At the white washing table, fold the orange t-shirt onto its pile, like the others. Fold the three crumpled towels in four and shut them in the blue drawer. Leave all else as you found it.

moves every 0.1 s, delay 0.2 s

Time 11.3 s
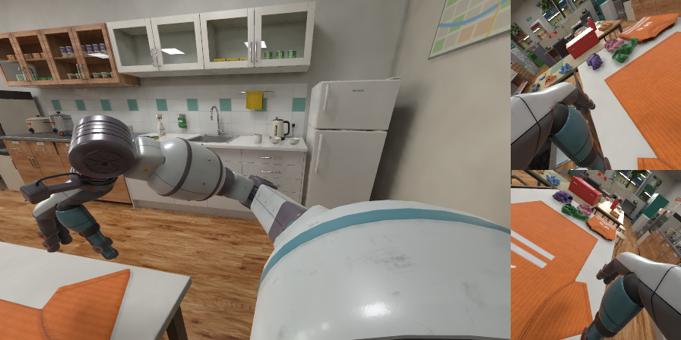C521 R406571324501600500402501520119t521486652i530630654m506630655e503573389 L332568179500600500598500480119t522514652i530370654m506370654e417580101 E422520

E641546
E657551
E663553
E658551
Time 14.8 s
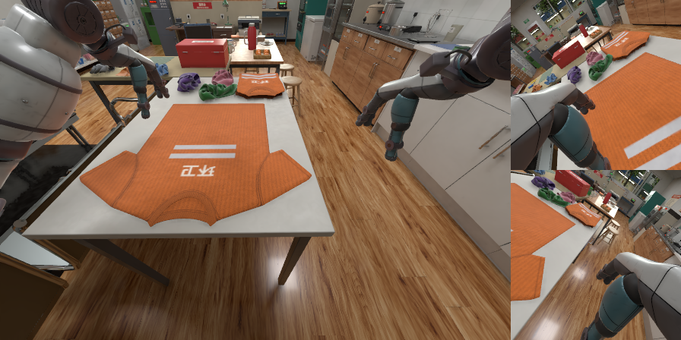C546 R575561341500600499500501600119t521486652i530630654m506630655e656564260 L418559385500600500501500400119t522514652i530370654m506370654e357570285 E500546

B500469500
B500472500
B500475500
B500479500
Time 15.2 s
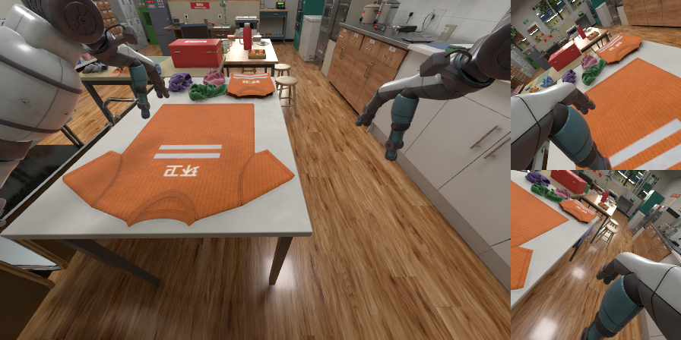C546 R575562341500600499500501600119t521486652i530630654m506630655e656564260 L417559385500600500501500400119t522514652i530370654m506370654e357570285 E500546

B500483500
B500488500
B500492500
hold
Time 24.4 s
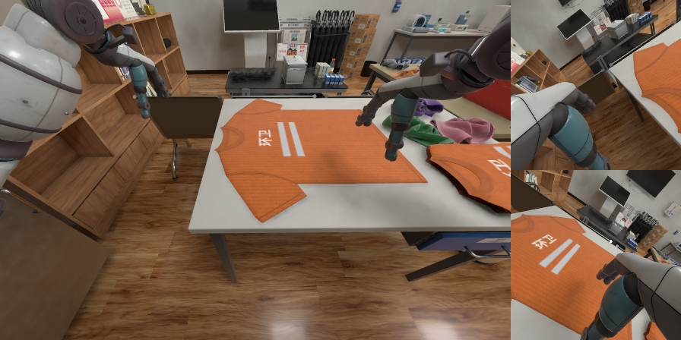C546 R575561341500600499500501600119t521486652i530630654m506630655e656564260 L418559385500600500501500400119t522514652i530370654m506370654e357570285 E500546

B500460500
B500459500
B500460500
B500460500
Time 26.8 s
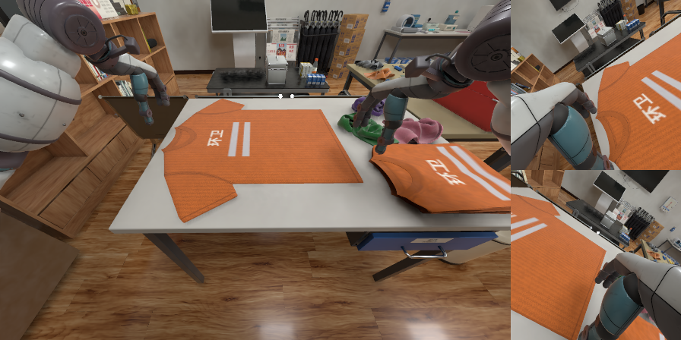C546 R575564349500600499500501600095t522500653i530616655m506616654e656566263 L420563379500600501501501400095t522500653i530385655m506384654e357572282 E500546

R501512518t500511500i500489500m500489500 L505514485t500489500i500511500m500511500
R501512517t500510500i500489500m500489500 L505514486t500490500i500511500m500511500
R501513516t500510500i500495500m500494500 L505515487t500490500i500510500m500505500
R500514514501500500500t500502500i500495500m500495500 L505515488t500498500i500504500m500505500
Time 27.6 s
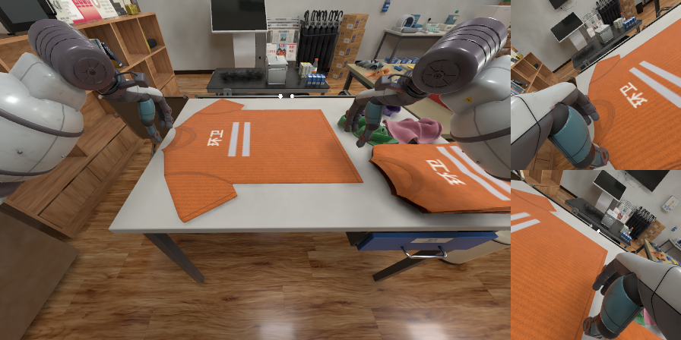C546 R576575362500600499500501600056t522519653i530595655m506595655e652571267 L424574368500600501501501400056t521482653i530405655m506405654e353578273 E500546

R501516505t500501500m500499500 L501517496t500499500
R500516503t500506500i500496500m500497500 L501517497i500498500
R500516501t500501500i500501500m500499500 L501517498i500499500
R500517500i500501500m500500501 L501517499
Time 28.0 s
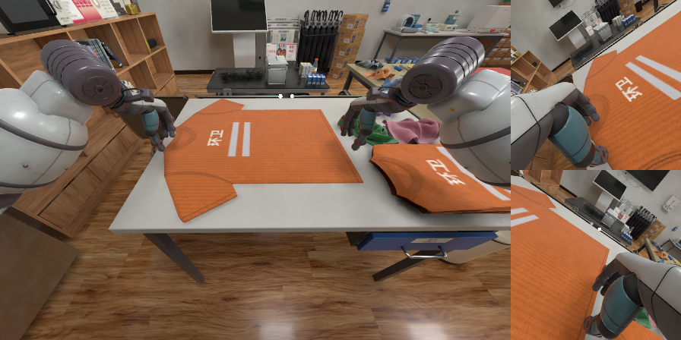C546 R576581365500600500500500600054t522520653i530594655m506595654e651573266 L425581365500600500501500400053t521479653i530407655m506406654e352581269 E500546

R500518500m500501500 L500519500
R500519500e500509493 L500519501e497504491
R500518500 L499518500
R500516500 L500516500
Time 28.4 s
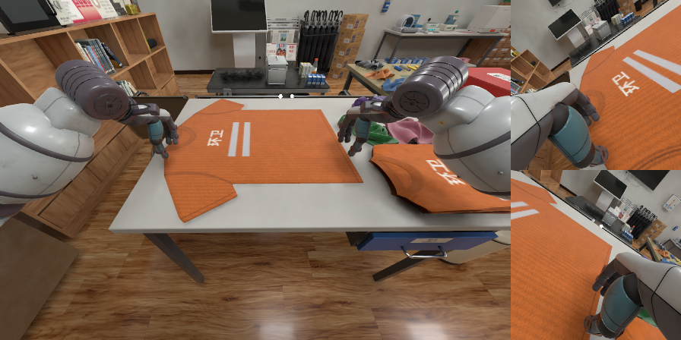C546 R576588365500600500500500600052t521522653i530594655m506594655e652575264 L425588365500600500501500400053t521479653i530406655m506406654e351584266 E500546

R500512500 L500512500
R500509500 L500509500
hold
hold
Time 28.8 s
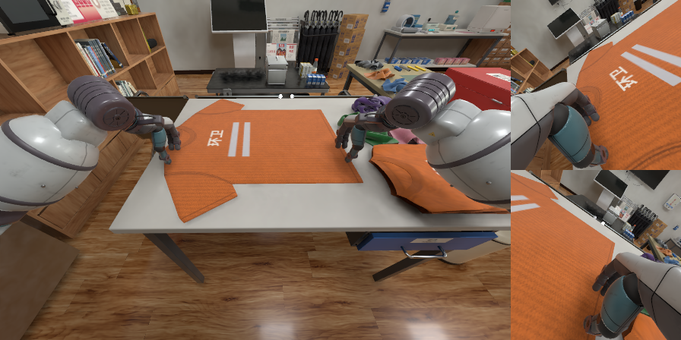C546 R576594365500600500500500600052t521522653i530594655m506594654e652578262 L425594365500600500501500400053t521479653i530406655m506406654e351585264 E500546

hold
L500500500
hold
R500501500 L500501500
R500502500 L500502500
R500504500 L500503500
R500504500 L500503500
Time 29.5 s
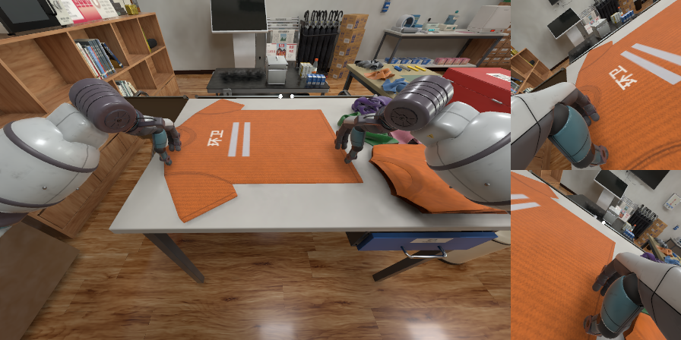C546 R576595365500600500500500600052t521522653i530594655m506594654e652578261 L425595365500600500501500400053t521479653i530406655m506406654e351586263 E500546

R500503500 L500504500
R500503500 L500504500
R500503500 L500504500
R500504500 L500503500
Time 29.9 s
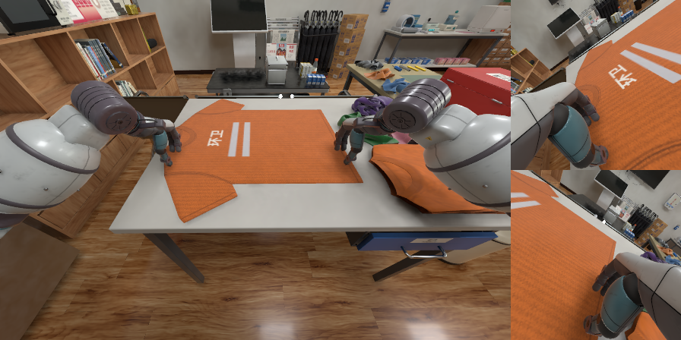C546 R576596365500600500500500600052t521522653i530594655m506594654e652579261 L425597365500600500501500400053t521479653i530406655m506406654e350586262 E500546

R500503500 L500504500
R500504500 L500504500
L500503500
hold
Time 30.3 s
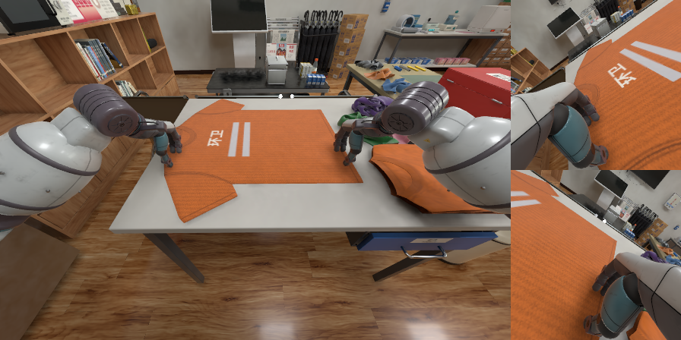C546 R576598365500600500500500600052t521522653i530594655m506594654e652579260 L425598365500600500501500400053t521479653i530406655m506406654e350587262 E500546

hold
Lm500499500
R500502500 L500503500
R500503500
R500504501
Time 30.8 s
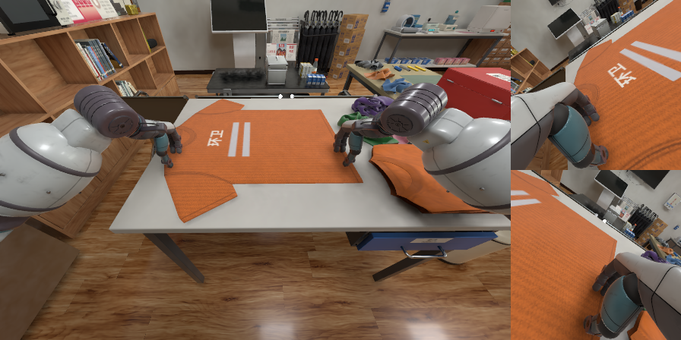C546 R576598365500600500500500600052t521522653i530594655m506594654e652579260 L425598365500600500501500400053t521479653i530406655m506406654e350587262 E500546

R500504501
R499504500 Li501499500m499500501
R499504500 Lt500499500
hold
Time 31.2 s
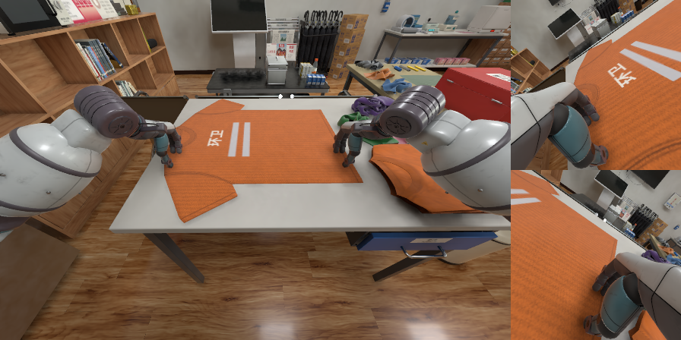C546 R576599366500600500500500600052t521521653i530594655m506594654e652580260 L425598365500600501501501400053t521479653i530406655m506406654e350587262 E500546

hold
Rm500501501
Rt500502500i500498500m500499500 Lt500498500i500502500m500502500
Rt500505500i500495500m500495500 L500504500t500495500i500505500m500505500
Lt500495500m500505500
Rt500505500i500495500m500495500 Lt500495500i500505500m500505500
Rt500504500i500495500m500495500 Lt500495500i500505500m500505500
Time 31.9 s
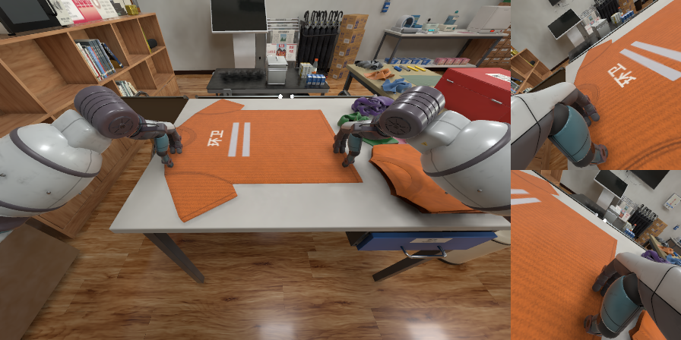C546 R576599366500600500500500600048t521523653i530592655m506592654e652580260 L425598365500600501501501400048t521476653i530408655m505408655e350587262 E500546

Rt500504500i500495500 Li500505500m500505500
Rt500504500i500495500m500495500 L500503501t500495500i500505500m500505500
Rt500505500i500494500m500495500 Lt500495500i500505500m500505500
Ri500494500 L500504500t500495500i500505500m500505500
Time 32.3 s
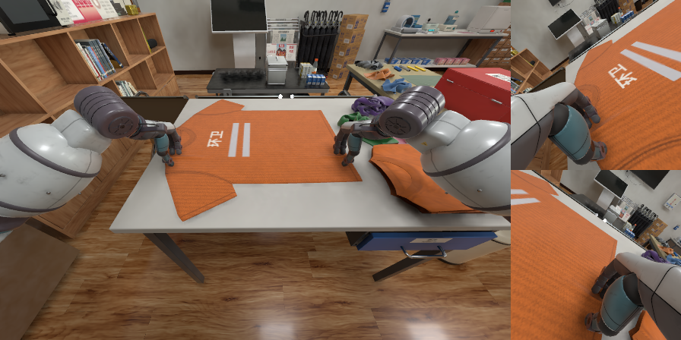C546 R576599366500600500500500600040t521527653i529587655m506586654e652580260 L425598365500600501501501400038t522471654i530412655m506414655e350587262 E500546

Rt500505500i500494500m500495500 Lt500495500i500506500m500505500
R500503500t500505500i500494500m500495500 Lt500495500i500506500m500505500
Rt500505500i500494500m500495500 Lt500495500i500506500m500505500
R500504500t500505500i500493500m500495500 L500503501t500494500i500506500m500505500
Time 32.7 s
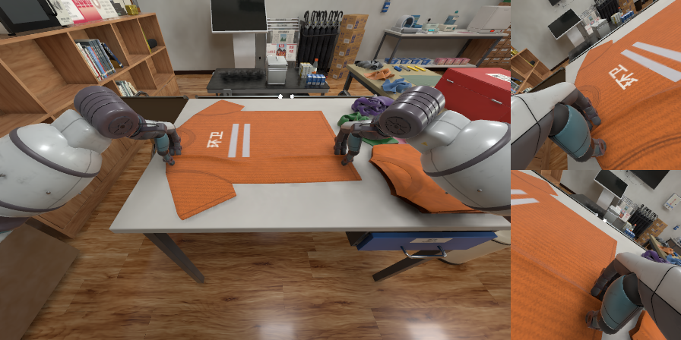C546 R576599366500600500500500600030t521531653i529581655m506581654e652580260 L425598365500600501501501400027t522466654i530418655m506419655e350587262 E500546

Rt500505500i500493500m500495500 Lt499494500i500506500m500505500
R500504500t500506500i500493500m500495500 L500504500t499494500i500506500m500505500
Rt500506500i500493499m500495500 Lt499494500i500507500m500506500
Rt500506500i500492499m500495500 Lt500493500i500507500m500506500
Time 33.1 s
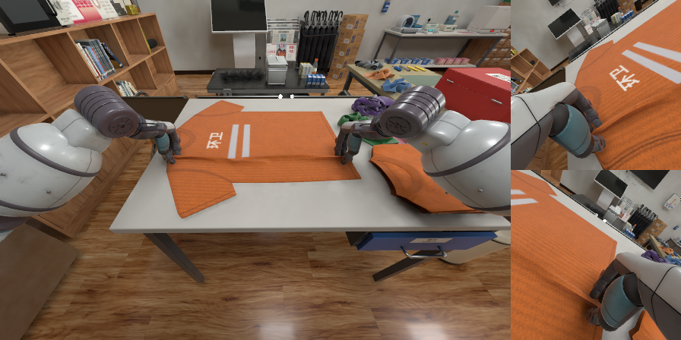C546 R576599366500600500500500600018t521536654i529574655m506575654e652580260 L425598365500600501501501400015t522460654i530424655m506425655e350587262 E500546

Rt500506499i500493499m500495500 Lt500493499i500507499m500506499
Rt500506500i500494500m500495500 Lt500493499i500508499m500506499
Rt500506500i500494500m500495500 L500503500t500493499i500507499m500506500
Rt500505500i500494499m500495500 L500503500t500498499i500501499
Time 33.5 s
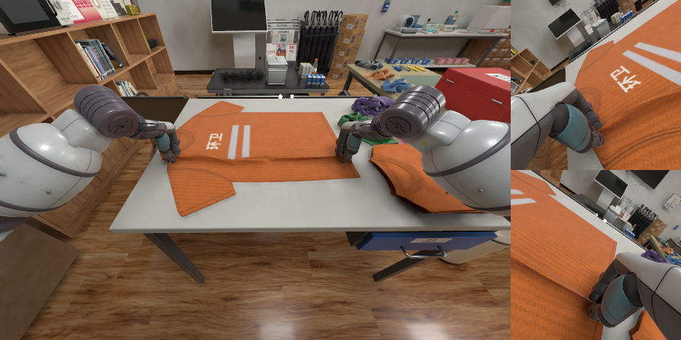C546 R576599366500600500500500600005t521542653i530567655m506569655e652580260 L425598365500600501501501400003t522454654i530431655m506431655e350587262 E500546

Rt500507499m500495500 Li500500499m500506499
Rt500504499i500497499m500499500 Lt500488497i500507498m500503498
R500503501t501515496i500490497m500497498 L500504500t501478493i499514496m501505497
Rt502525491i499483493m500494496 Lt503469488i499520492m501508495
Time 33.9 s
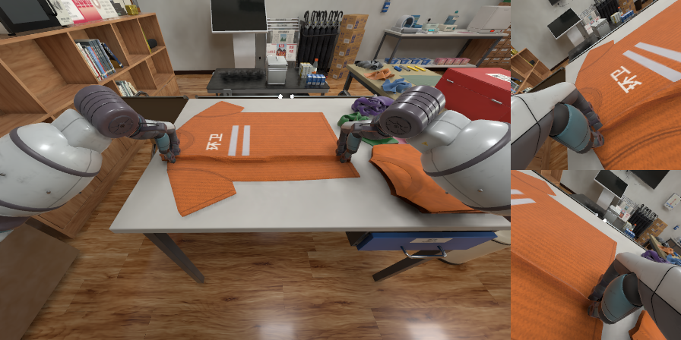C546 R576599366500600500500500600000t521544654i530564655m506564655e652580260 L425598365500600500501500400002t522455654i530432655m505435655e350587262 E500546

R500504500t503531488i499478491m500491495 Lt503467487i499521491m501510495
hold
Rm501494497
Rt505531488m501494497 Li495518492
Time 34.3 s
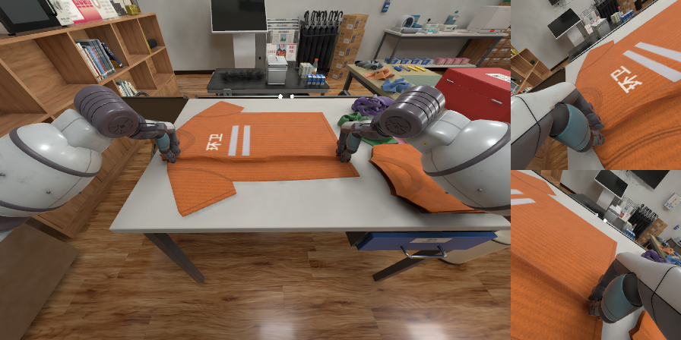C546 R576599366500600500500500600000t520546654i528564655m505561653e652580260 L425598365500600500501500400000t522454654i533435655m506434655e350587262 E500546

Rt505531488i502479491 L500503501
hold
R500504501 L500504501
Lt503468487
hold
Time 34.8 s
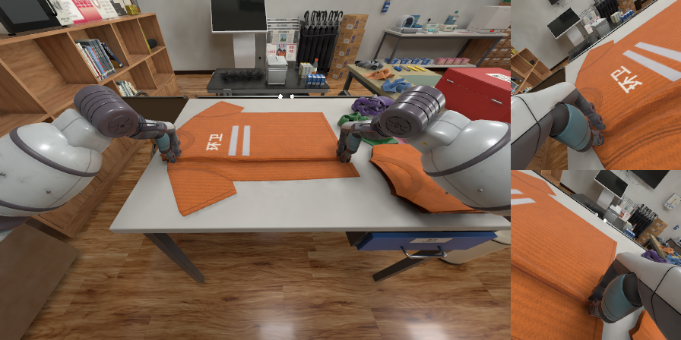C546 R576599366500600500500500600000t521546654i530564655m505560653e652580260 L425598365500600500501500400000t522454654i534436655m506434655e350587262 E500546

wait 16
R500500502 L500501502
R500496503 L501497503
R500491505 L501493506
R501486506 L501488507
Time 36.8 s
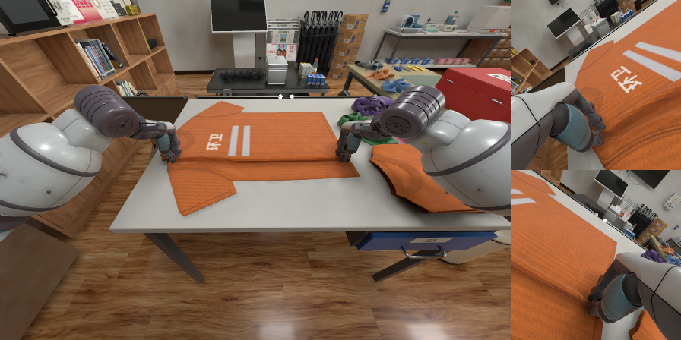C546 R576599366500600500500500600000t522546654i531563655m505560652e652580260 L425598365500600500501500400000t522454654i534436655m506434655e351587262 E500546

R501481508501500500500 L501484509
R501480510502500500500 L501482510501501500500
R501480512503500500500 L500482512503501500500
R501481512503500500500 L499482513504500500500
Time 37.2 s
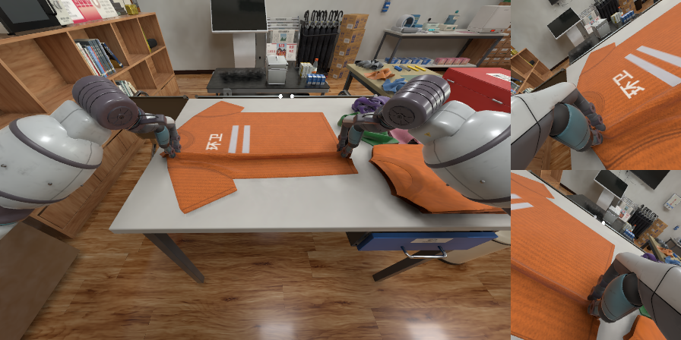C546 R576594368500600500499500600000t522546654i531564655m505560652e651578263 L426594368500600500501500400000t520451654i534437654m506434655e352586266 E500546

R500481513504500500500 L500482513504500500500
R500481514504500500500 L500482514504500500500
R500482515504500500500 L500483515504500500500
R500482516504500500500 L500483516504500500500
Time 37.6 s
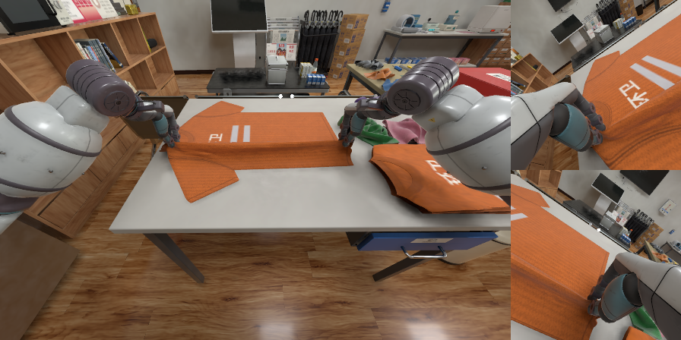C546 R576586373500600504499496600000t522547654i531564655m505560652e650577267 L426586373500600504500504400000t520451654i534437654m506434655e354584270 E500546

R500483516504500500500 L500483517504500500500
R501483517504501500500 L500484518504500500500
R500485518504500500500 L500484518504500500500
R500485519504500500500 L500485519504500500500
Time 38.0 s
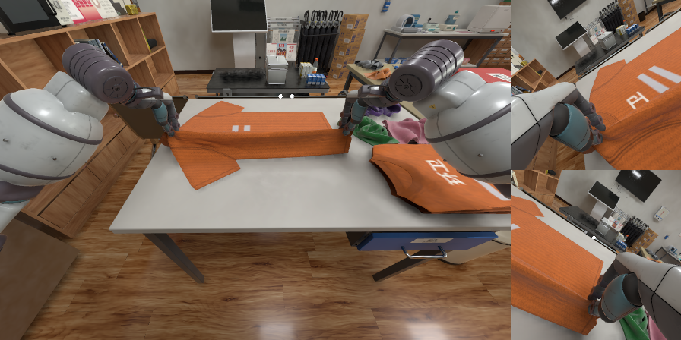C546 R576579380500600510499490600000t522547654i531564655m505560652e647575272 L426579379500600509500509400000t520451654i534437654m506434655e356583274 E500546

R500487519504500500500e491503512 L500486518504500500500
R500489517504500500500e492502511 L500488516504500500500
R500493513503500500500 L500491513
R500494509 L500493509502500500500
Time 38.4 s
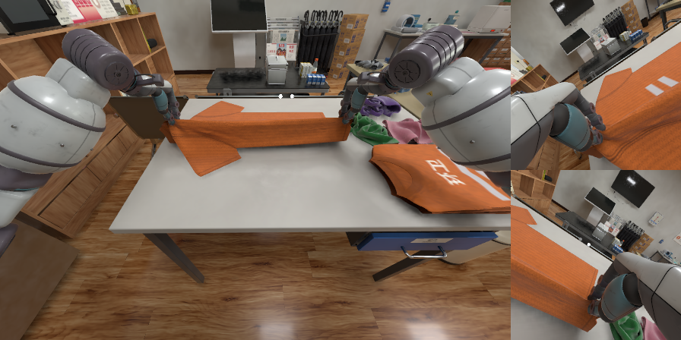C546 R576572387500599515500485599000t522547654i531564655m505560652e644575277 L426573387500599514500514401000t520451654i534437654m506434655e359582280 E500546

R500497504 L500497505
hold
L500500500
hold
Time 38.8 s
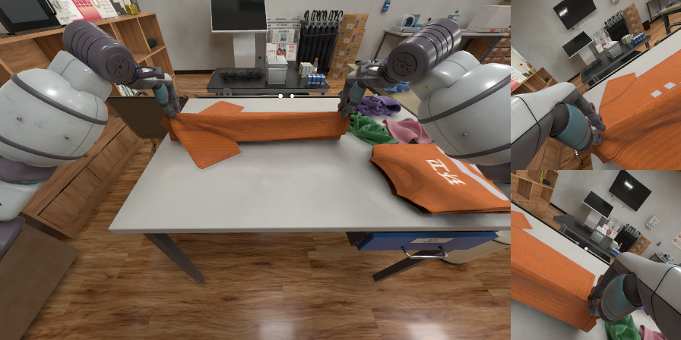C546 R576570391500599517500483599000t522547654i531564655m505560652e642575279 L426570391500599517500517401000t520451654i534437654m506434655e361581282 E500546

hold
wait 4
R500497503501500500500 L500497503501500500500
R500494506 L500494506e500495503
R500490511502500500500 L500490510502500500500
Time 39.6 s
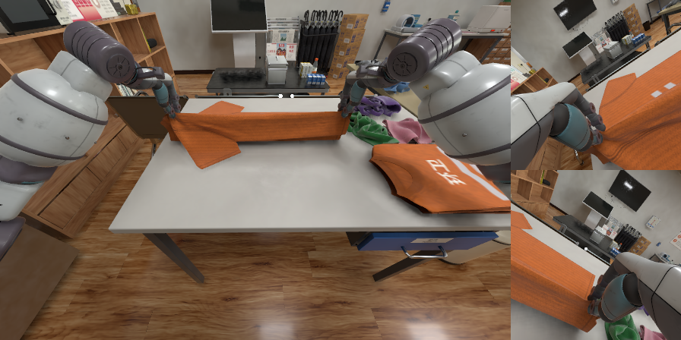C546 R576570391500599517500483599000t522547654i531564655m505560652e643575279 L426570391500599517500517401000t520451654i534437654m506434655e361581282 E500546

R500487514503500500500 L500487513502500500500
R501484517503500500500 L500484517503500500500
R501482519504500500500 L500481520504500500500
R500480520504500500500 L499480520504500500500
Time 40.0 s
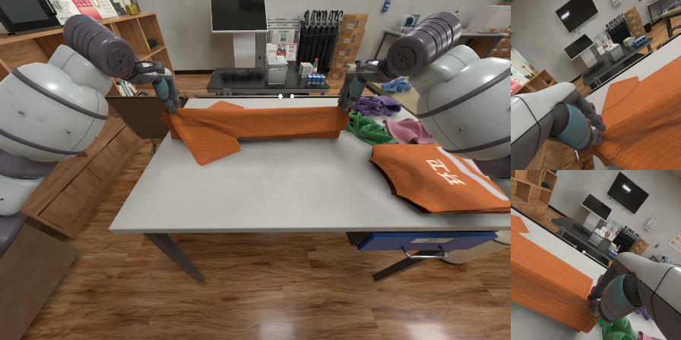C546 R576566395500598520500480598000t522547654i531564655m505560652e641574282 L426566395500598519500519402000t520451654i534437654m506434655e362579284 E500546

R500480520504500500500 L500481520504500500500
R500479520504500500500 L500481520504500500500
R500481520504500500500 L500481520504500500500
R501481520504500500500 L500480520505499500500
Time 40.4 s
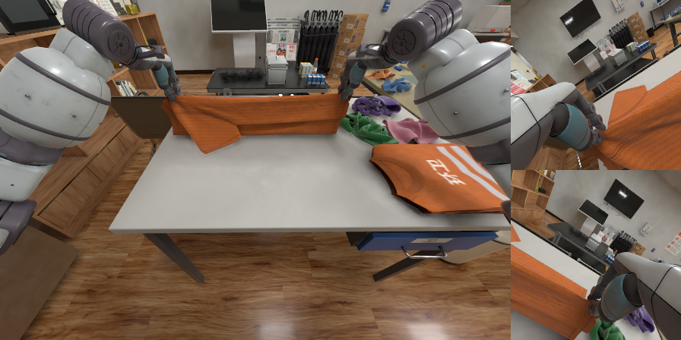C546 R576558404500597524500476597000t522547654i531564655m505560652e637571287 L426559403500597524500524403000t520451654i534437654m506434655e366576290 E500546

R501480520505500499500e489495513 L500480520505499500500
R500480519505500499500 L500480520504500500500
R500480520504500500500 L499481520504500500500
R500480520504500500500 L500481520504500500500
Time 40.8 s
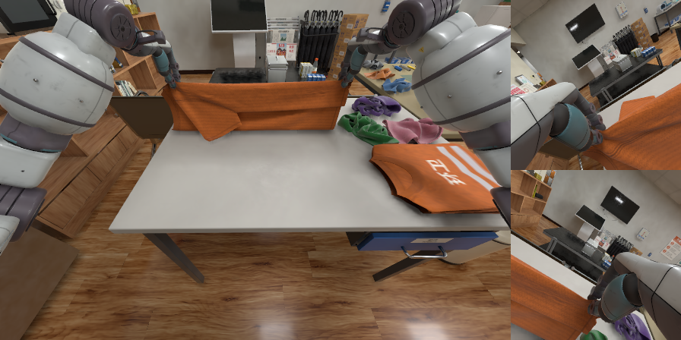C546 R576551412500596529499471596000t522547654i531564655m505560652e633568293 L426551412500596529501529404000t520451654i534437654m506434655e370573295 E500546

R500481520504500500500 L500481519505500500500
R500482518504501500500 L500482518504500500500
R500485515504501500500 L499485515504500500500
R500488511503500500500 L500488512
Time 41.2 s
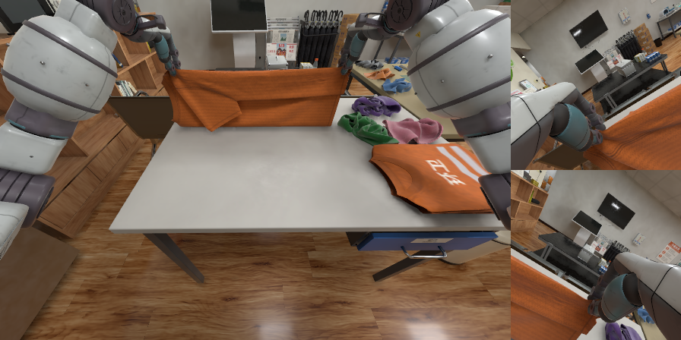C546 R576543420500594534499466594000t522547654i531564655m505560652e629565298 L426543420500594534500534406000t520451654i534437654m506434655e374569300 E500546

R501492508502500500500 L500492508502500500500
hold
L499498501
hold
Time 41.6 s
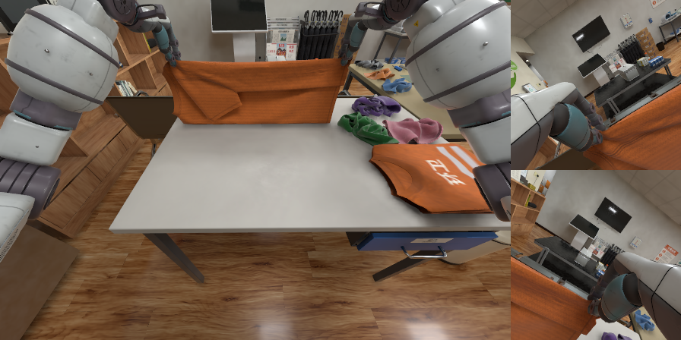C546 R576538426500593537500463593000t522547654i531564655m505560652e627562301 L426538425500593537500537407000t520451654i534437654m506434655e377567303 E500546

hold
L500500500
hold
hold
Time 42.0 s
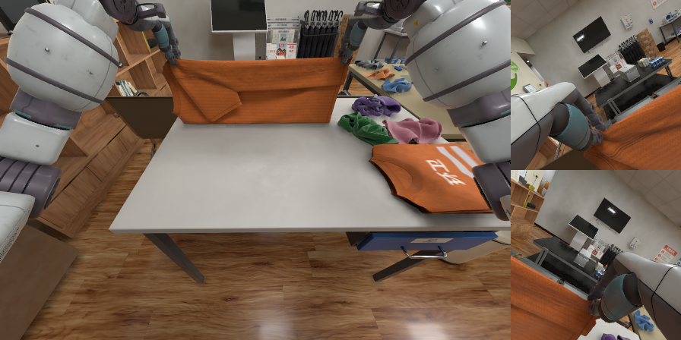C546 R576537426500593538500462593000t522547654i531564655m505560652e626562301 L425537426500593537501537407000t520451654i534437654m506434655e377566304 E500546

L501500500
R501499500
hold
hold
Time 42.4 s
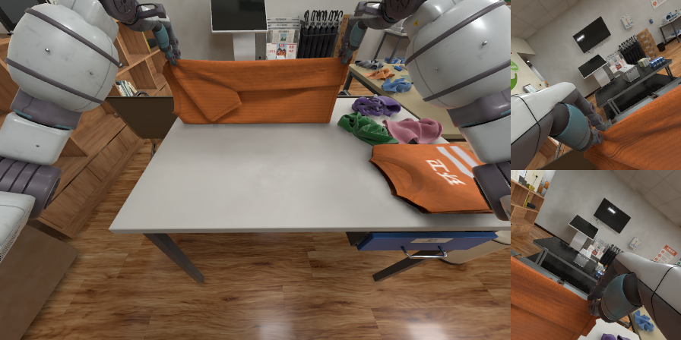C546 R576537426500593538500462593000t522547654i531564655m505560652e626562301 L425537426500593537501537407000t520451654i534437654m506434655e377567304 E500546

R500500500
hold
hold
hold
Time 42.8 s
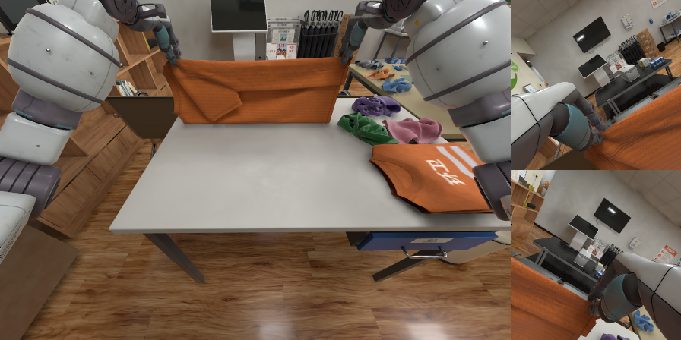C546 R577537426500593538500462593000t522547654i531564655m505560652e626562301 L426538426500593537501537407000t520451654i534437654m506434655e377567304 E500546

R500500500
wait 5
R500502497 L500502498
R500504494501500500500 L500504494501500500500
R500507490502500500500 L499506490502500500500e490506491
R500509487 L499508486502500501500e488507488
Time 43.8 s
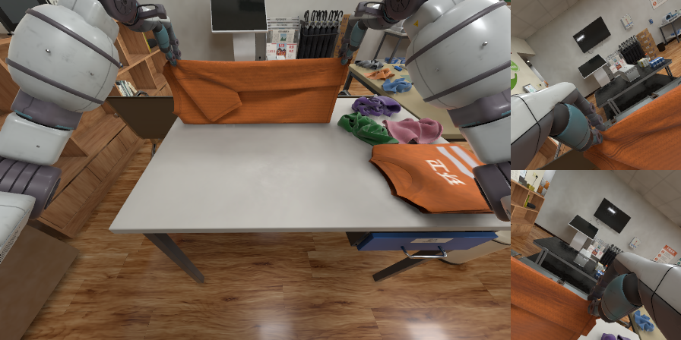C546 R576538426500593538500462593000t522547654i531564655m505560652e627562301 L426538425500593538501538407000t520451654i534437654m506434655e377567303 E500546

R500513484502500500500e510514486 L499511483502500500500e487510486
R500513482503500500500e512515483 L500512481503500500500
R500516481e513515482 L500514481
R501515481502499500500e513511482 L500513481502500500500
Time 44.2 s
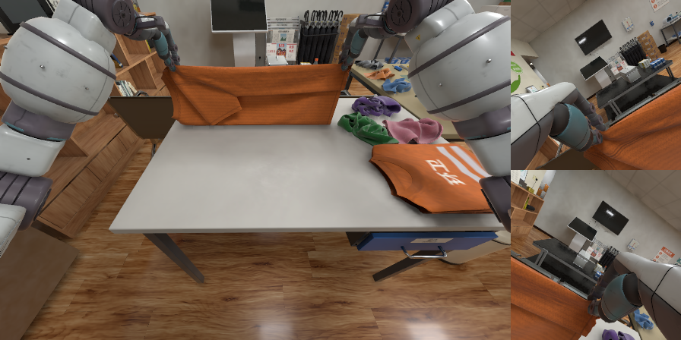C546 R576542420500591541500459591000t522547654i531564655m505560652e630566297 L425541420500591541501541409000t520451654i534437654m506434655e372570299 E500546

R500515481502499500500 L500513481502500500500
R501516481 L500514481502500500500
R500515482501500500500 L499514482
R501515482 L499515482
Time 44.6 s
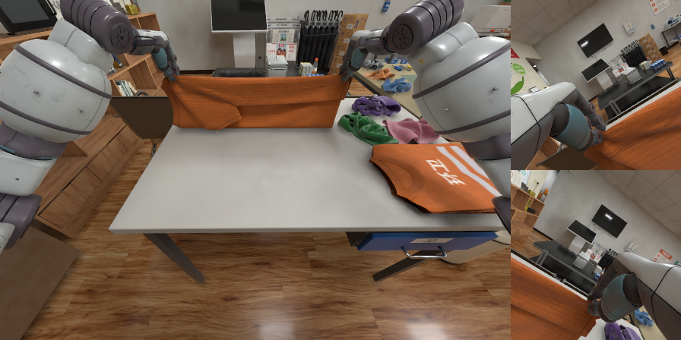C546 R576548413500590544499456590000t522547654i531564655m505560652e636572289 L425547412500590544501544410000t520451654i534437654m506434655e367575292 E500546

R500515482 L499515482500500500500
R500516482500500500500 L500515482
R500516482 L500515482
R501516482501500500500 L500516482500500500500
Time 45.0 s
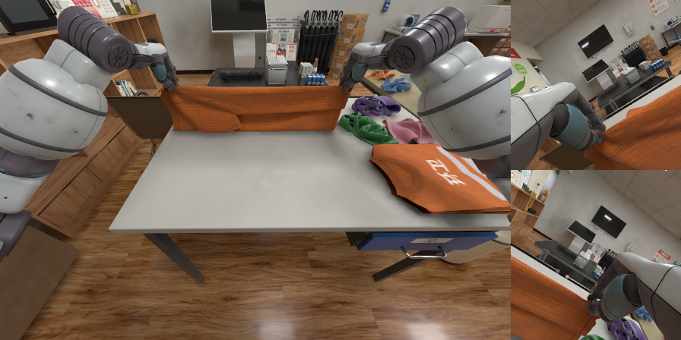C546 R577554405500589545499455589000t522547654i531564655m505560652e640575282 L425553405500589545501545411000t520451654i534437654m506434655e363580285 E500546

R501515482 L500516482501500500500
R500515482 L500515482
R500515482e508507483 L500516482
R500516482500500500500 L500516482
